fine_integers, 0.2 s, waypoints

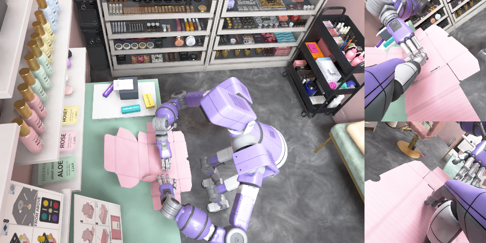R 435 -11 835, 6 4 -100, -12 99 3, 96, tips 17 -12 121, 21 99 126, 3 106 125, -13 107 122. L 455 202 865, 1 -1 -100, -1 100 -1, 28, tips 55 -104 74, 27 -143 97, 4 -150 106, -18 -145 97. Base. Camera 566 588 2180, -17 -51 -84, -98 18 8
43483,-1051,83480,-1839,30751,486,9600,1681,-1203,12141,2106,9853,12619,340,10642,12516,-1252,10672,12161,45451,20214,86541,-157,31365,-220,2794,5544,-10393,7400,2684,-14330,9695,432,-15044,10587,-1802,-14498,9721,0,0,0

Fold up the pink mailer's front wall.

42905,-889,82578,-2388,30859,339,8372,1872,-787,12196,2306,9653,12619,470,10519,12599,-1256,10666,12164,42435,19578,86841,-567,31351,-26,2834,5573,-10385,7397,2700,-14325,9763,434,-15362,10167,-1741,-14507,9709,28,60,-3
